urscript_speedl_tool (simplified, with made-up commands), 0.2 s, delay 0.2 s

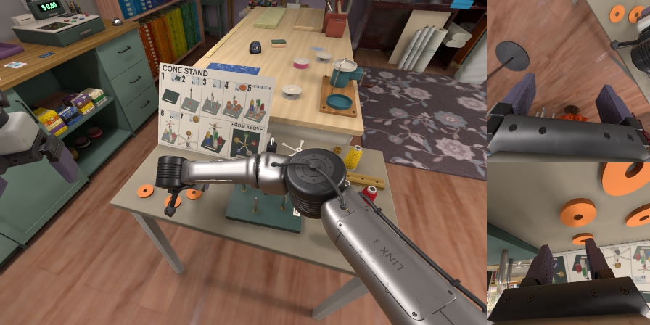R -146 542 424, 15 84 51, -96 0 28, 50. L -340 272 218, 0 100 0, 94 0 34, 94. Base. Head -20 47. Camera 606, 0 73 68, 100 0 0

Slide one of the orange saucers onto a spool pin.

right: speedl(in_tool([0.003, 0.012, 0.003, 0.00, 0.00, 0.00]), a=5)
right: rq_move(76)
left: speedl(in_tool([0.000, 0.000, 0.000, 0.00, 0.00, 0.00]), a=5)
left: rq_move(0)
set_base([0.000, 0.000, 0.00])
set_head([0.00, 0.00])
